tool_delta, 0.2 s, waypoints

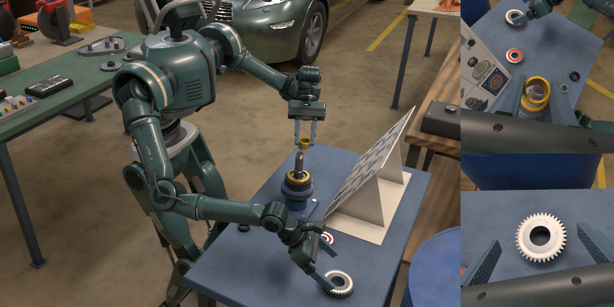R 250 889 831, 71 68 -19, -25 0 -97, 106. L 215 708 1168, -11 71 -70, -99 1 16, 34. Base. Camera 1756, -1 54 84, 100 1 0

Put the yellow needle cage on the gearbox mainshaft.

R500500500 L507510507500500500496 B500500500
